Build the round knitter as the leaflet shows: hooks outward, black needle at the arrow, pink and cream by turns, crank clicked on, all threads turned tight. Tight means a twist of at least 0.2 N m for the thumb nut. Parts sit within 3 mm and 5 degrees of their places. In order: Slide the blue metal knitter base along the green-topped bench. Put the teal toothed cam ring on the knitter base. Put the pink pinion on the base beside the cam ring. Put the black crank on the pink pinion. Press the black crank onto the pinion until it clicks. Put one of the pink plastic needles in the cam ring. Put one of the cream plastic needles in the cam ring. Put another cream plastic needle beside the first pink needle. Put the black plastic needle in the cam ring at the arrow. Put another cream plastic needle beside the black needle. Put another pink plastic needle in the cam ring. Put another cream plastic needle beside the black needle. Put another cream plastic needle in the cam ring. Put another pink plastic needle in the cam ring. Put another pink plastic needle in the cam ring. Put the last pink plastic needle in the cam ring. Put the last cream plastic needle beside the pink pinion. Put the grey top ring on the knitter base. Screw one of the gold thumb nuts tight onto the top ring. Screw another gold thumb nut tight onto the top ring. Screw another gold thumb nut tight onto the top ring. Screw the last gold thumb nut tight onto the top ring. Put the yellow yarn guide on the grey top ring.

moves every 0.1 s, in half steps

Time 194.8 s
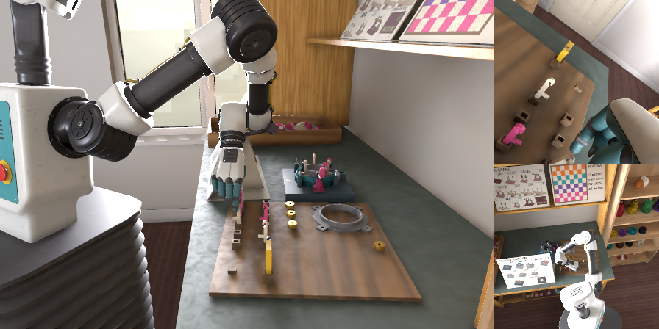C521 R493601448500600500491500400008t515530624i515563626m506544575r490540566l478539559e498499420

R500496502t500505500i501494500
R500496500
R500496500t500505500i501493500
Rt500504500i501493500
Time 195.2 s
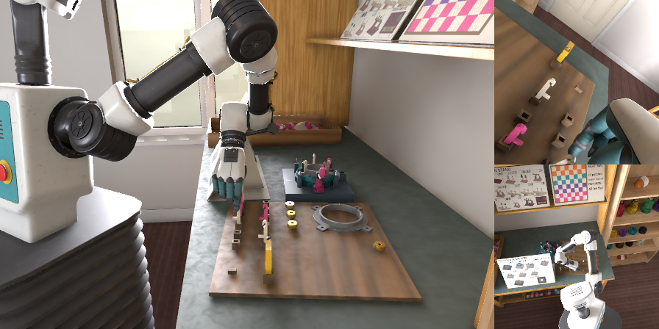C521 R493601448500600500491500400001t515535624i516558626m506544575r490540566l478539559e498499420

Rt500504500i501494500
Rt500504500i501494499
Rt500501500
Rt501506498i501492497m500500498r500500499l501500499
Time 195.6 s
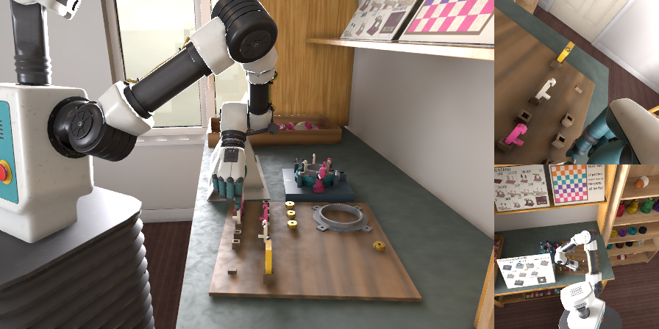C521 R493601448500600500491500400000t515536625i517553626m506544575r490540566l478539559e498499420

Rt501511496i501488496m500500497r500500497l501500497
Rt501513495i501488495m500500497
Ri502487496m500500497r500500497l501500497
R498498500m500500497r500500497l501501497
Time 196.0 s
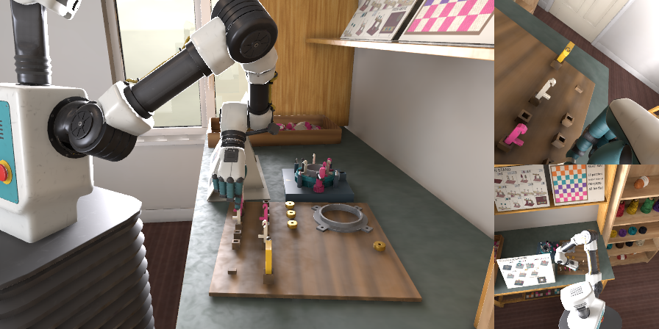C521 R493601448500600500491500400000t515537624i516552626m506544571r490540563l479539557e498499420

Rm500500497
Rm500500497r500500497l500500498
Rm500500497r500501497l500500498
hold
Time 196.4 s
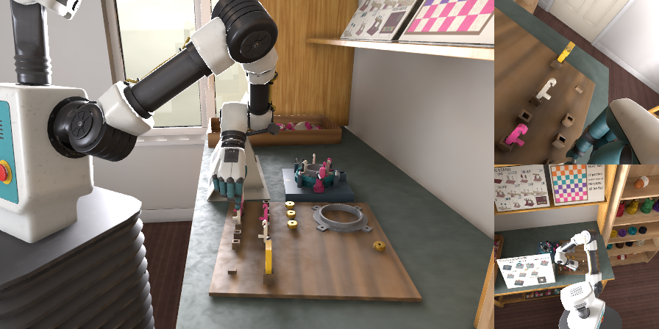C521 R493601448500600500491500400000t515537624i516552626m507544567r490540559l479539554e498499420

Rm500500497r500501498l500501498
R498496500
R498490500
R498484500t502512496m500501498r500501499l500501499
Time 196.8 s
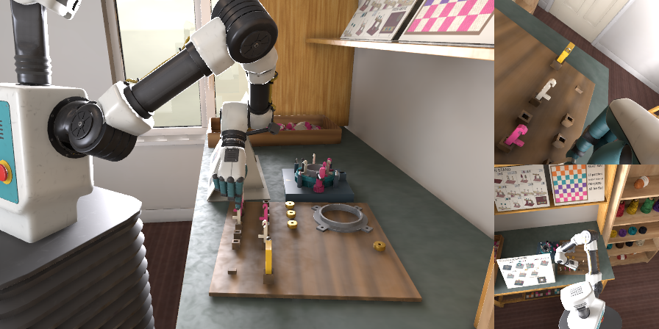C521 R493600448500600500491500400000t515537624i516552626m507544564r490541557l479540552e498499419

R496478499
R496472499
R496468499r499501499l500501500
R498454502
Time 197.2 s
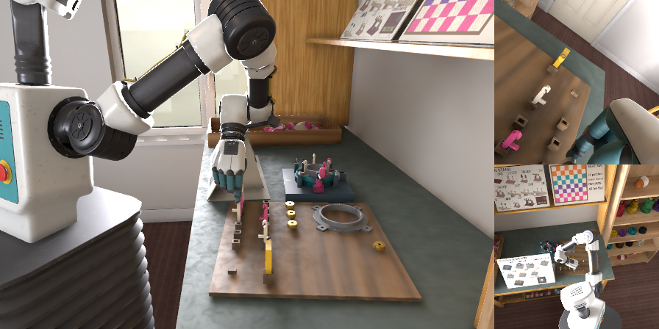C521 R493595448500600500491500400000t515537624i516552626m507545563r490542556l478542551e497498416

R498436500
R498412500
R500394500500502500500
R523400509498510500500
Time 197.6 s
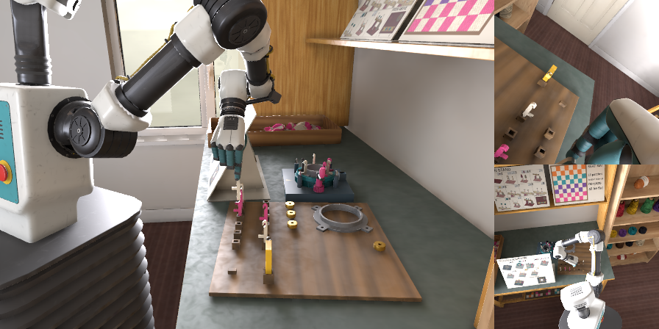C521 R494578448500600501490501401000t515537624i516552626m507545563r490542556l478542551e492493409

R559428521496524501500
R593462535496536501500
R611486543496542501500
R611496543496542499500
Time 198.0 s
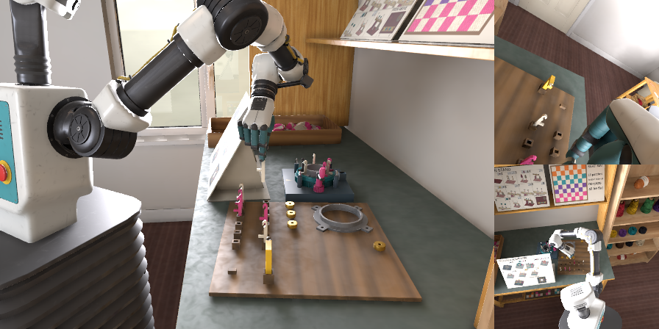C521 R512572455498600498467498406000t515537624i516552626m507545563r490542556l478542551e493493413

R598498540496538499500
R571496530498530500500
R535498516
hold
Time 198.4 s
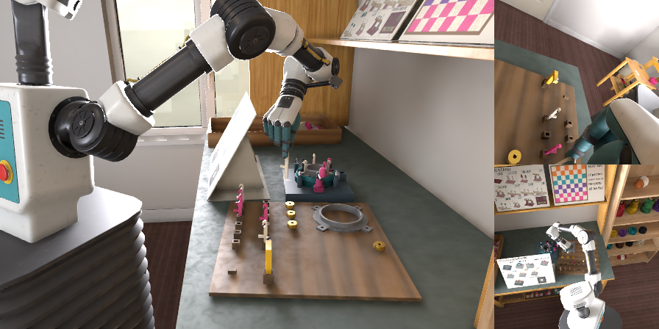C521 R524572460497600497452496413000t515537624i516552626m507545563r490542556l478542551e497498423

hold
hold
hold
B506504499
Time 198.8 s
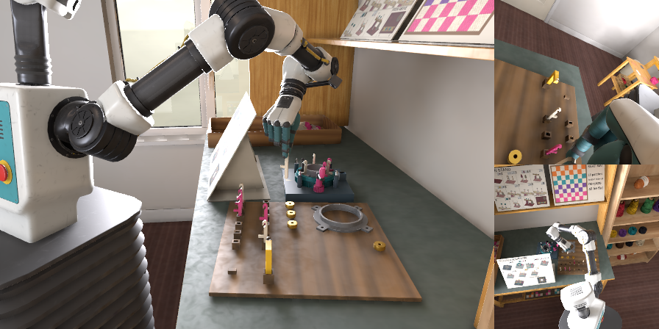C521 R524572460498600497452496412000t515537624i516552626m507545563r490542556l478542551e497498423

B515510496
B526516494
B535521492
R500498508498500500500 B541525491
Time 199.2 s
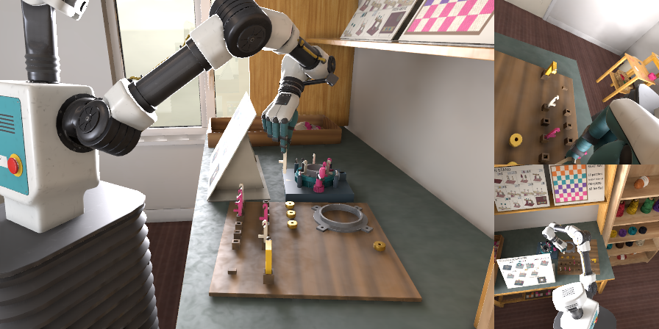C521 R523572470498600497450497413000t515537624i516552626m507545563r490542556l478542551e496497433

B544528490
B542527490
B537523491
B530518493
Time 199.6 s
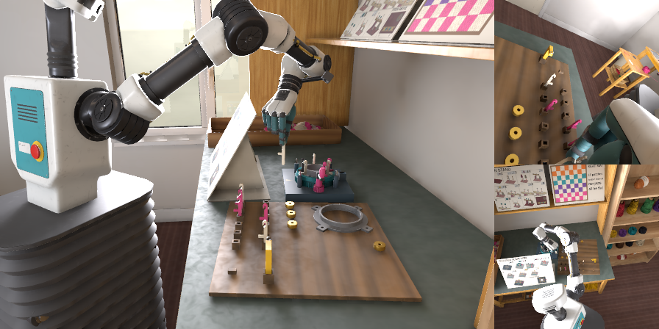C521 R524572487498600496448496415000t515537624i516552626m507545563r490542556l478542551e496498450

B521513495
B511507497
B507503499
B511502498
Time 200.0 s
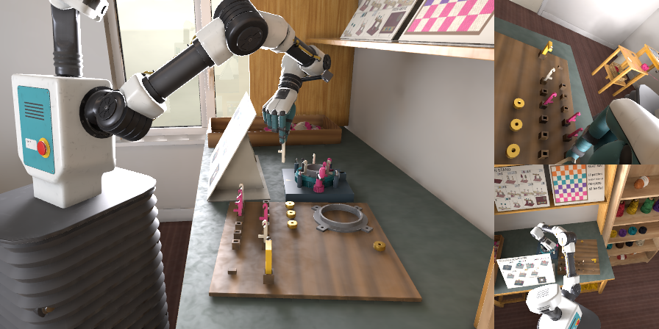C521 R525572490498600497447496415000t515537624i516552626m507545563r490542556l478542551e496498455

B521504495
B531507494
B539509493
B543510492
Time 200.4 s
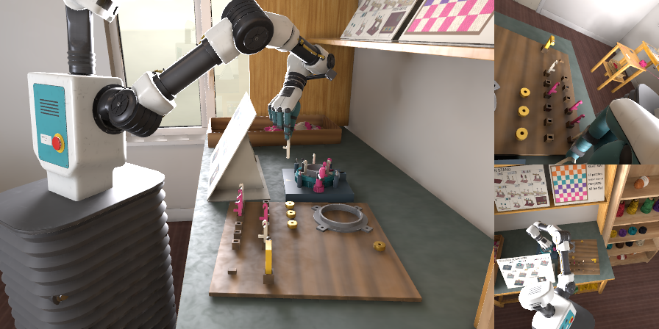C521 R530572501498600497446496416000t515537624i516552626m507545563r490542556l478542551e500498466

B545511491
B545511491
B543510491
B538508492
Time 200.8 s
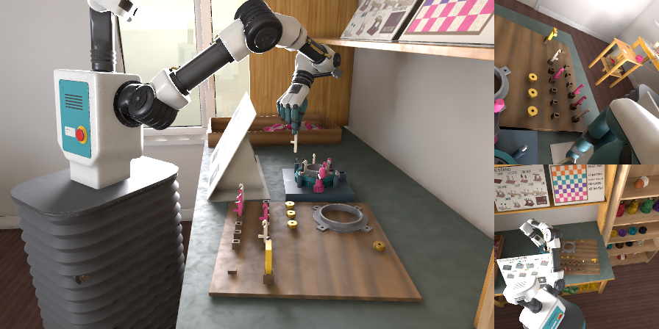C521 R537572515498600497444496417000t515537624i516552626m507545563r490542556l478542551e506498480

B530507494
B521505496
B511503498
hold
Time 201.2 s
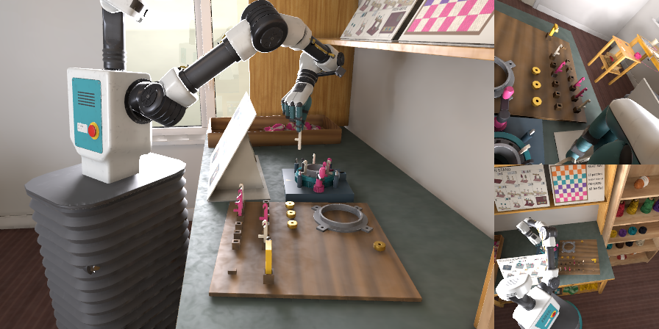C521 R540572521498600497443496418000t515537624i516552626m507545563r490542556l478542551e509498486

hold
hold
hold
R502500504
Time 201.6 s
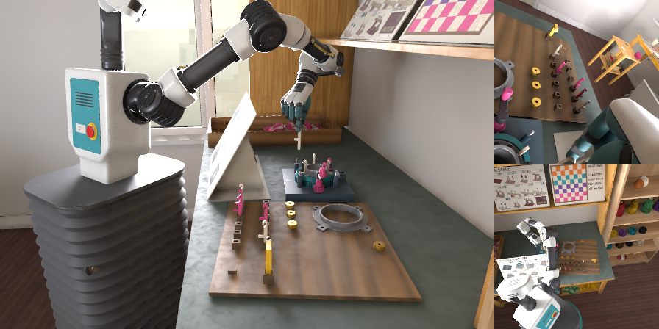C521 R540572520498600497443496418000t515537624i516552626m507545563r490542556l478542551e509498487

R513508506498504500500
R523522507498510500500
R521546506
R512562503
